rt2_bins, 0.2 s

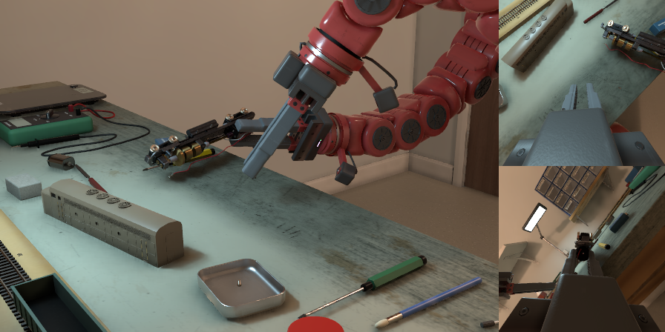R 492 -289 888, 98 -14 17, 7 -51 -86, 19. L 580 -135 900, 45 -36 -82, -63 -78 0, 16. Camera 991 447 1140, -54 -78 -32, -82 58 -3

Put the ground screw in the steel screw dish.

0 128 128 128 128 128 128 255 109 108 124 128 127 119 202
